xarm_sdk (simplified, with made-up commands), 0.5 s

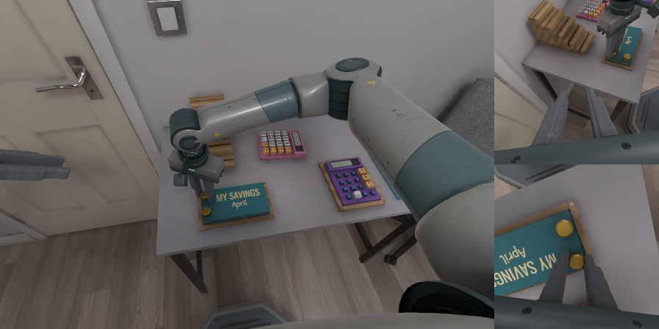R 500 49 48, 0 0 -100, 48 88 0, 25. L 501 333 245, 35 -61 -71, -87 -50 0, 30. Base. Head -10 53. Camera 128 -10 658, 60 -11 -80, -17 -98 0
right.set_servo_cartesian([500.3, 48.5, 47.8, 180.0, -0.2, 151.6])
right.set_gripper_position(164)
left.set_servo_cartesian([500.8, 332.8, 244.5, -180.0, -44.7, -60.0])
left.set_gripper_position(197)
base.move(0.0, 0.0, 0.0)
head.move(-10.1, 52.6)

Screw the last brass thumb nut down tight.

right.set_servo_cartesian([500.0, 48.6, 47.9, 180.1, -0.1, 78.1])
right.set_gripper_position(2)
